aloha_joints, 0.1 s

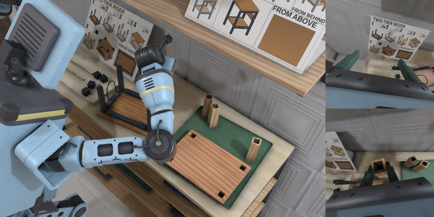R joints 131 53 -70 106 -107 78 39, 619 -242 287, 70 19 -69, 26 -97 0, 33. L joints 125 67 -43 124 77 -102 -132, 489 341 351, 76 0 -65, -1 -100 -1, 110. Torso joints 321. Base. Camera -161 -914 1158, 50 45 -74, 67 -74 1
[2.184, 1.161, -0.746, 2.167, 1.342, -1.772, -2.300, 1.00, 2.295, 0.918, -1.220, 1.853, -1.860, 1.361, 0.685, 0.30, 0.321, 0.000, 0.000, 0.000]

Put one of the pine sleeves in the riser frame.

[2.184, 1.161, -0.746, 2.167, 1.342, -1.772, -2.300, 1.00, 2.286, 0.922, -1.221, 1.860, -1.866, 1.355, 0.688, 0.00, 0.321, 0.000, 0.000, 0.000]
